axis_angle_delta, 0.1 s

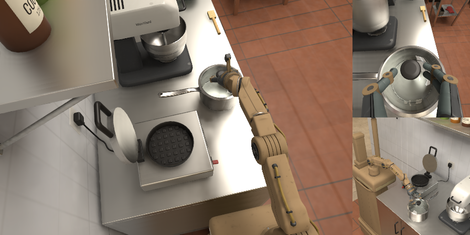R 661 -1 1044, 74 0 -67, 0 -100 0, 48, tips 0 -34 122, 10 29 123, -10 29 123. Camera 68 228 1853, 49 -2 -87, -20 -98 -9

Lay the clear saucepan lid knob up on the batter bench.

position: 0.3 0.0 -0.3; rotation: -0.32 -0.92 0.22 0.2; gripper: 3.9; thumb: 0.0 0.5 0.0; index: 0.0 -0.5 0.0; middle: 0.0 -0.5 0.0
